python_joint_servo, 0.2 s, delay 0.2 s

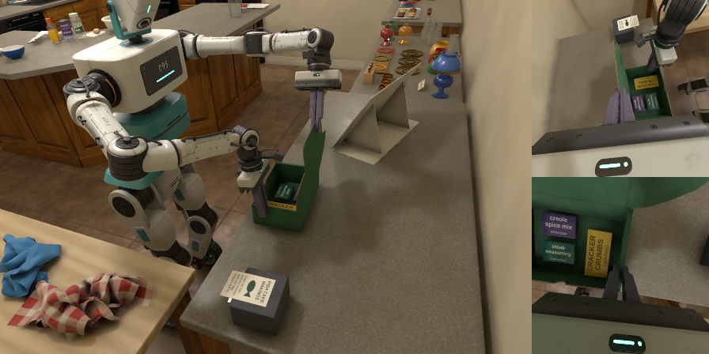R joints 80 35 -94 91 75 -76 57, 523 -168 57, 14 0 -99, 2 -100 0, 8. L joints 91 9 -72 43 103 -79 -58, 643 -12 275, 10 -56 -82, -99 -2 -10, 2. Torso joints 391. Base. Camera 859 -911 781, -32 74 -59, 93 35 -7
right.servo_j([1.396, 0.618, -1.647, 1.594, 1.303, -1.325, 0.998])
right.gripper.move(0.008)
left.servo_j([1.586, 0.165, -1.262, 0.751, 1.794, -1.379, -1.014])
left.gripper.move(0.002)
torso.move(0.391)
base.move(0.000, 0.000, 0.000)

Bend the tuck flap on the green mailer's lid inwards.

right.servo_j([1.391, 0.617, -1.653, 1.592, 1.294, -1.316, 1.000])
right.gripper.move(0.000)
left.servo_j([1.551, 0.386, -1.342, 1.253, 1.622, -1.107, -0.827])
left.gripper.move(0.000)
torso.move(0.390)
